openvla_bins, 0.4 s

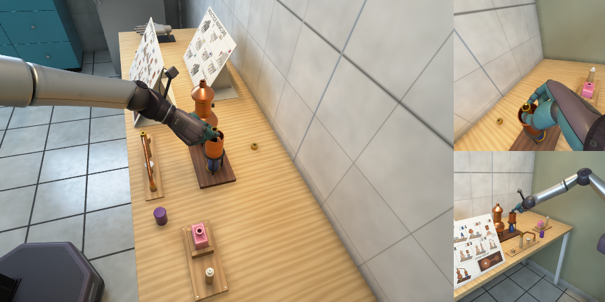R -42 -62 743, 55 9 83, 61 63 -48, 7, tips 15 32 125, 15 65 125, 7 45 63, -10 43 56, -22 42 51. Base. Camera 724, 8 -66 -75

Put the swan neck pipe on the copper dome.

86 132 96 123 126 104 59 128 119 128 128 133 128 128 128 133 128 127 133 128 127 131 128 128 128
